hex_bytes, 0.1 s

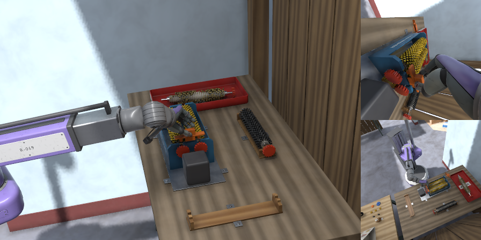R -48 897 1460, 65 74 18, -24 -2 97, 9, tips 15 37 122, 21 61 122, 4 61 122, -12 57 120, -28 58 108. Base. Camera 1042, -4 50 86, 100 8 0

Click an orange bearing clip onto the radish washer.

8167F980C7E87D4815FFF800800800800800800800800800800800800800800800800800800
